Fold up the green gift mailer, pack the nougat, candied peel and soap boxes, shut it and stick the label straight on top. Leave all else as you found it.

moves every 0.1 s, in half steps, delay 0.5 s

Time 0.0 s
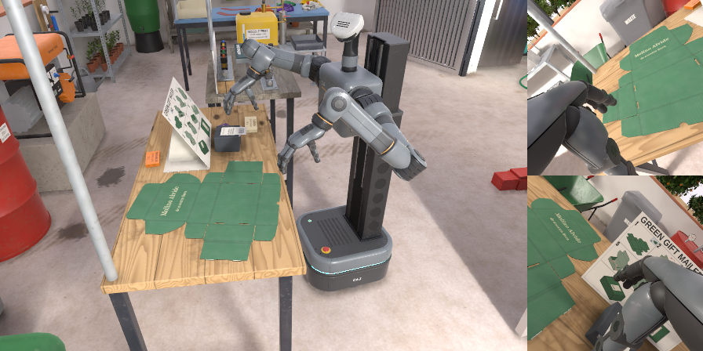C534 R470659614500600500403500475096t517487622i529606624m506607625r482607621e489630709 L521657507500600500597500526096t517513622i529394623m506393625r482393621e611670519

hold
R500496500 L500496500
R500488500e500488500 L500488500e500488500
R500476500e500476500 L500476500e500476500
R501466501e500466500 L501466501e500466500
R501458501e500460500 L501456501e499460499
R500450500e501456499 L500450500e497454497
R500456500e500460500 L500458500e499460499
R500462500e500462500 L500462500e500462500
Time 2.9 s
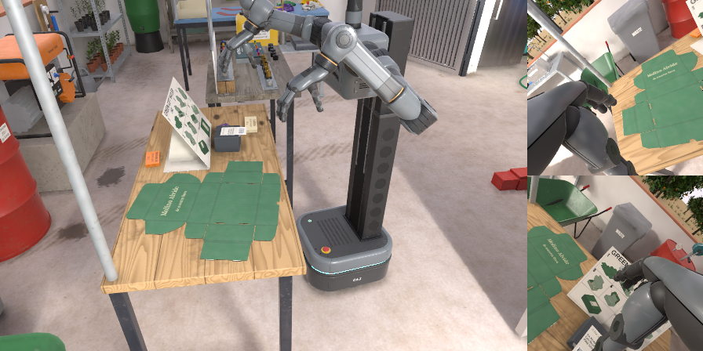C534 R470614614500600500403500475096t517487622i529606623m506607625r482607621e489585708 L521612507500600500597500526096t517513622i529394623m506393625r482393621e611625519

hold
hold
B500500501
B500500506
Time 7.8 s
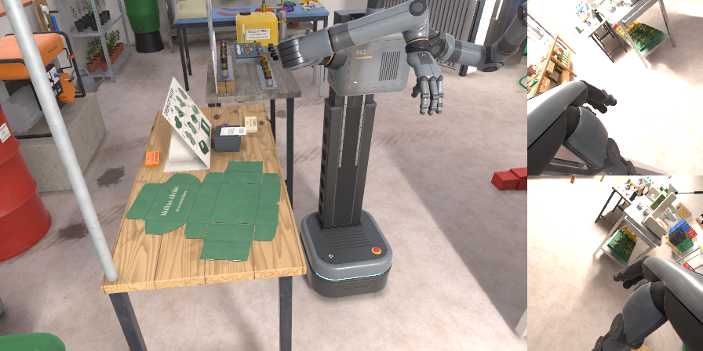C534 R611612506500600500513500401096t517487622i529606623m506607625r482607621e519583536 L723610544500600500486500599096t517513622i529394623m506393625r482393621e722623635

B562500500
B565500500
B568500500
B570500500
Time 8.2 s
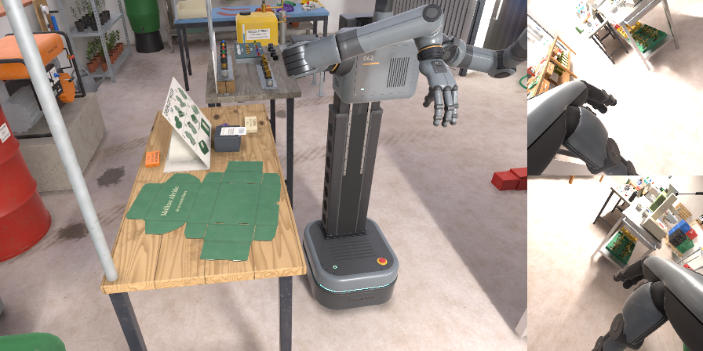C534 R613612489500600500513500401096t517487622i529606623m506607625r482607621e521583521 L725610527500600500486500599096t517513622i529394623m506393625r482393621e724623620

B572500500
B573500500
B574500500
L500500500 B574500500
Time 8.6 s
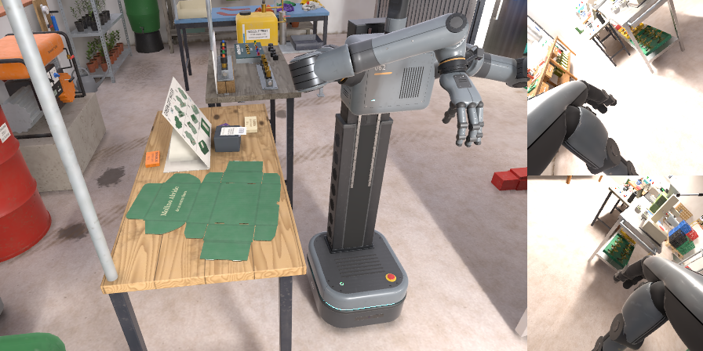C534 R617612462500600500513500401096t517487622i529606623m506607625r482607621e525583495 L729610500500600500486500599096t517513622i529394623m506393625r482393621e728623594

B574500500
B573500500
B571500500
B569500500
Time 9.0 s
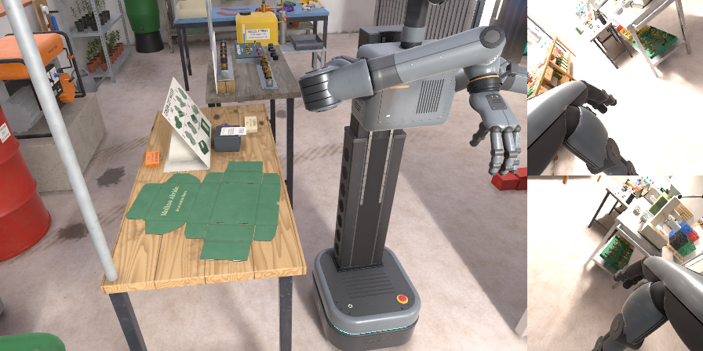C534 R621612431500600500513500401096t517487622i529606623m506607625r482607621e529583465 L734610469500600500486500599096t517513622i529394623m506393625r482393621e732623564

B567500500
B564500500
B560500500
B556500500
